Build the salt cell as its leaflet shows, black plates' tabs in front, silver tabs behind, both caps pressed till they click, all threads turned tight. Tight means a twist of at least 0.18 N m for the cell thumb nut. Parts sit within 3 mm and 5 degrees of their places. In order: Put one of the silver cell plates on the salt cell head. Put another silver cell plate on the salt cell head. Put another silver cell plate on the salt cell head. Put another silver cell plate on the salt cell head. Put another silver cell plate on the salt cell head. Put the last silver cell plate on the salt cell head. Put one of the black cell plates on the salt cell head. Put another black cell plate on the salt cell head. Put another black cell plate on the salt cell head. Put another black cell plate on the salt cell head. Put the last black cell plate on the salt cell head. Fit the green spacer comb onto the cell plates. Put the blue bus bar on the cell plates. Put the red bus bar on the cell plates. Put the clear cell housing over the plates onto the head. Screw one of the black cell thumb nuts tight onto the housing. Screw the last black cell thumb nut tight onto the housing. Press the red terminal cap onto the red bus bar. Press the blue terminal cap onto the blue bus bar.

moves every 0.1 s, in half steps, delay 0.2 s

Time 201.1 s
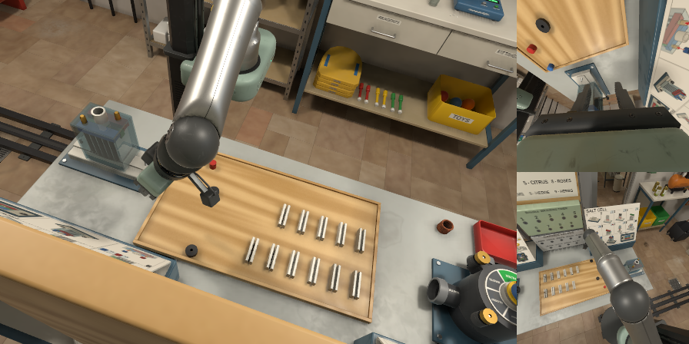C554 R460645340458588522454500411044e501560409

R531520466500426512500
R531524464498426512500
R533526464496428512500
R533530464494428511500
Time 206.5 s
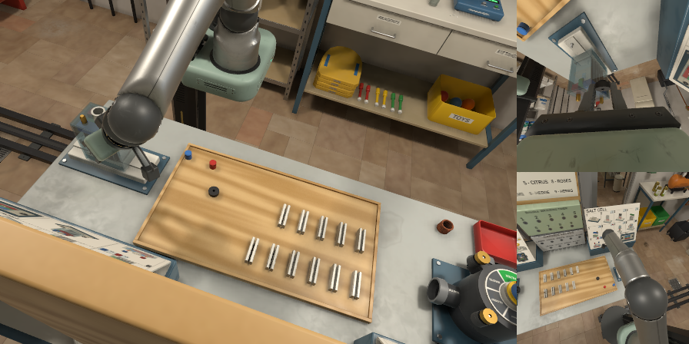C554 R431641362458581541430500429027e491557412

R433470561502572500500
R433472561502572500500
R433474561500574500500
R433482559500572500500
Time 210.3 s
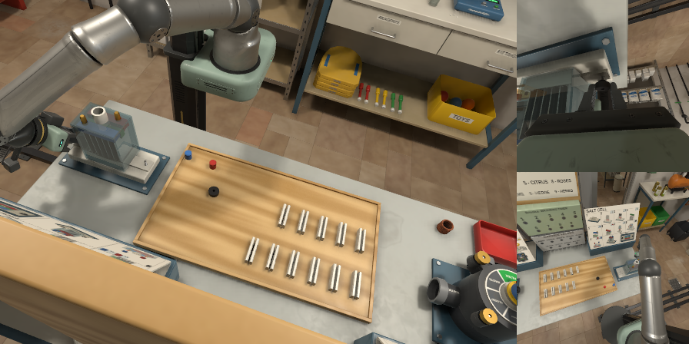C554 R401673391533574559412500548027e450592403

R500510500
R500500500
hold
hold
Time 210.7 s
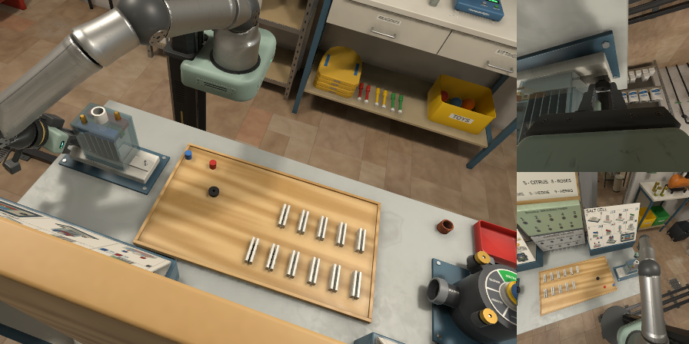C554 R401674391533574559412500548027e449593403

hold
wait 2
R500500500500502500500
R500500500500514498500
R502500500500530498500
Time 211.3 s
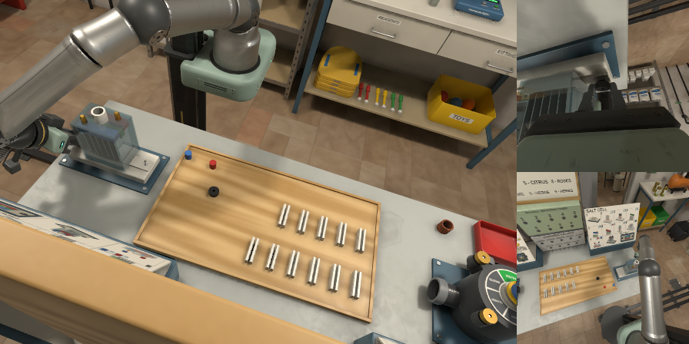C554 R401674391533574559412500548027e450593403

R502500498500554500500
R505502497500576500500
R503502496500588498500
R503502496500592498500
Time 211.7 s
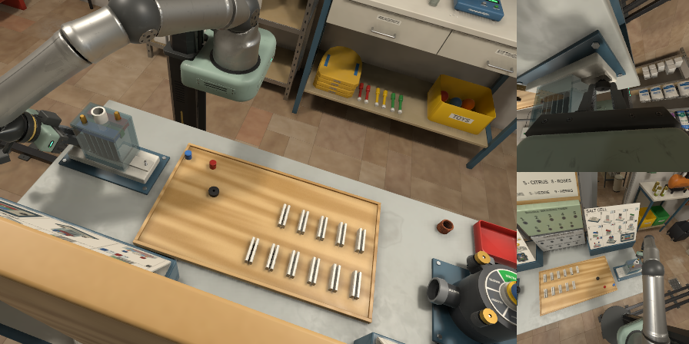C554 R402674390550573546432500573027e444595405

R501502494500592500500
R501502494500592500500
R499502494500592500500
R499502494500592500500
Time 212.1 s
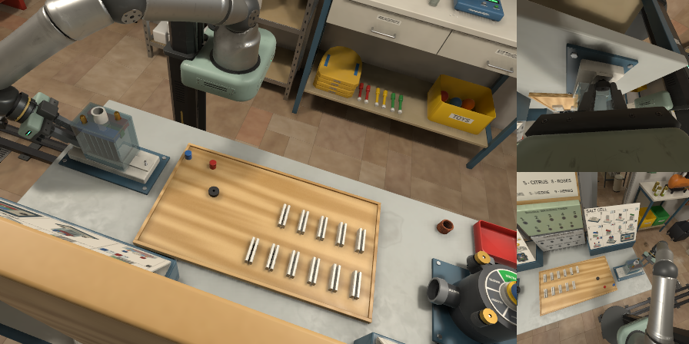C554 R402674389568573503495501600027e437590414

R497502495500592500500
R497502495500592500500e532440519
R494502497502590500500
R494502497502584500500
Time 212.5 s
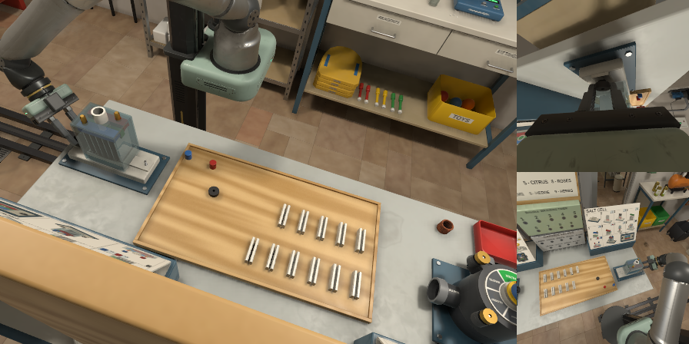C554 R402674388553572457562501578027e439576421

R496502499502562500500
R496502501502538498500
R498502502502520498500
hold
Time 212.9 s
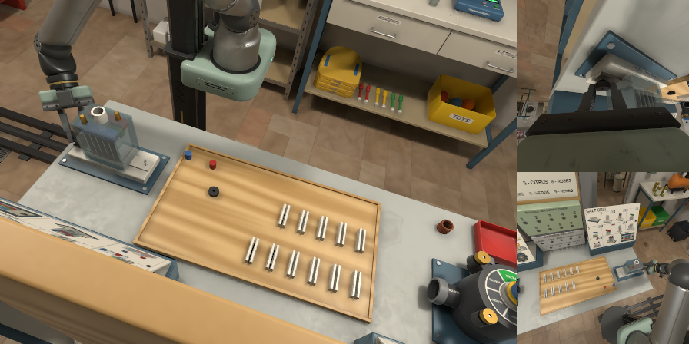C554 R401674387523573435594501534027e447565424

hold
R500500500500500500500
hold
hold
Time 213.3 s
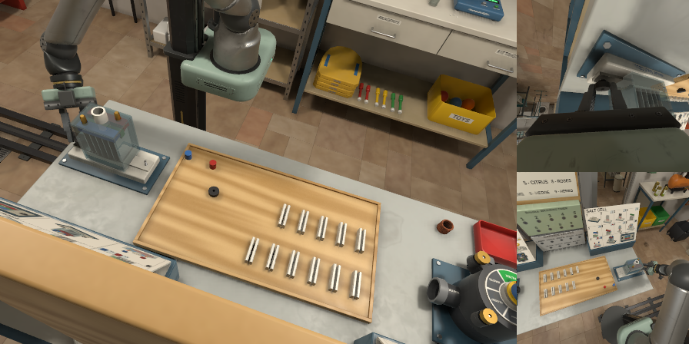C554 R401674387519573434596501528027e449563424

hold
R500500500500500500500
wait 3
R500500500500500500510
R500500500500500500509
hold
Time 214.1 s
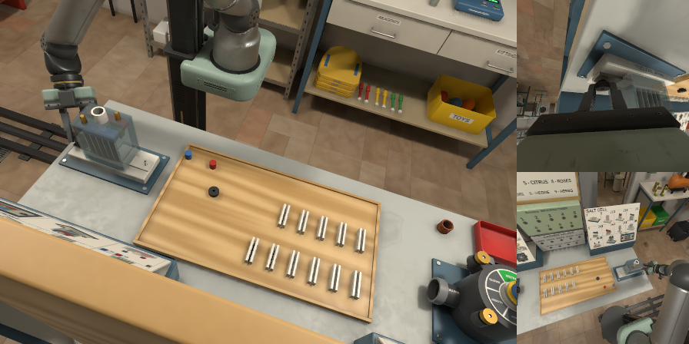C554 R401674387519573434596501527027e449563425

R500500500500486500500
R502502502502470500500
R502502502502444500500
R504502503500416500500
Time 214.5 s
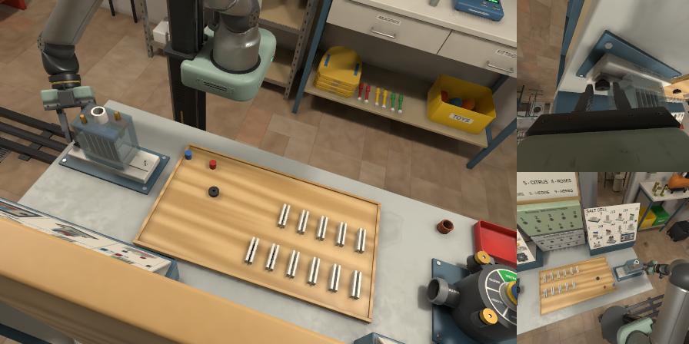C554 R401674387523573435594501535036e448564424

R503502505500400498500
R505500507500394498500
R505500507500394500500
R503502506500394500500
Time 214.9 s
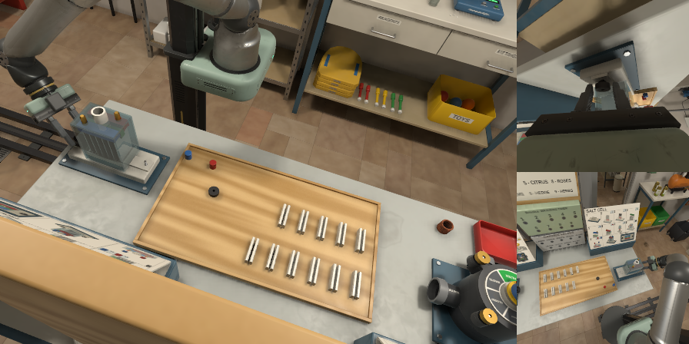C554 R402674388558573464553500585036e440575421

R501502506500392500500
R499502506500394500500
R497500506500394500500
R497500504502396500500
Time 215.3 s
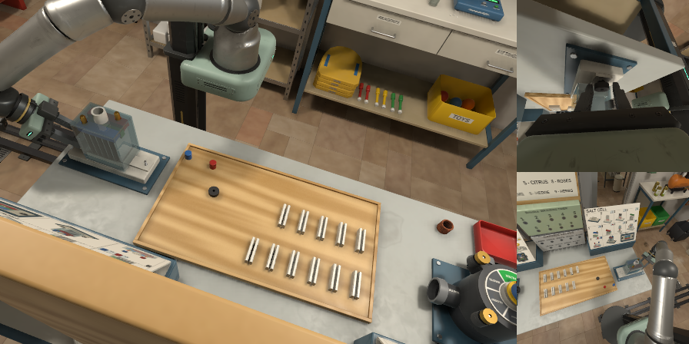C554 R402674390566573518473501596036e437590414

R498500502502414500500
R498500502500440500500
R498500502500466502500
R500500500500486502500
